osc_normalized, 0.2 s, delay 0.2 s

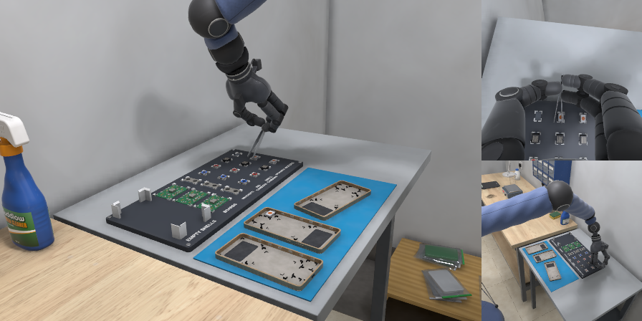R 942 -317 79, 8 -57 -82, -98 -18 3, 0, tips 0 -11 160, 15 9 160, -15 9 160. Base. Camera 231 508 407, 65 -67 -36, -73 -69 -4

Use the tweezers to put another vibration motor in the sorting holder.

[-0.012, -0.015, 0.032, 0.000, 0.000, 0.000, 1.00, 0.000, 0.000, 0.000, 0.000, 0.000, 0.000, 0.000, 0.000, 0.000, 0.000, 0.000, 0.000]
